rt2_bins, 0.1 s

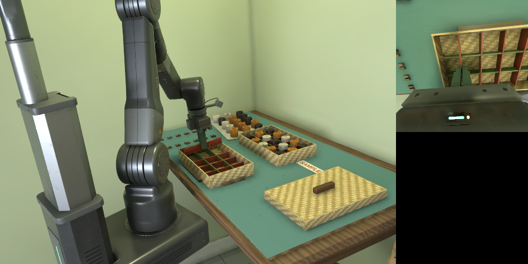R 398 145 69, 7 -2 -100, -29 -96 0, 2. Base. Camera -353 -773 554, 59 74 -34, 76 -65 -10

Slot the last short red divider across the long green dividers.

0 129 128 126 128 130 128 255 128 128 128
